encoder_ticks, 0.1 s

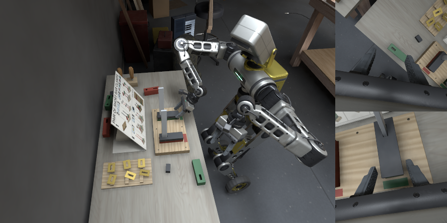R joints 99 20 -127 125 40 -80 -51, 417 -96 70, 63 -10 -77, -16 -99 0, 61. L joints 123 79 -91 122 90 -102 -119, 385 358 329, 40 14 -91, 34 -94 0, 62. Torso joints 365. Base. Camera 726 796 1102, -18 -65 -74, -96 28 -1
3170,2281,602,3471,2501,1142,1472,61,3451,2949,1013,3442,3073,890,693,62,365,0,0,2048

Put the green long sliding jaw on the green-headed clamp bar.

3194,2287,621,3505,2529,1121,1473,61,3428,2932,1001,3459,3048,907,754,62,365,0,0,2048
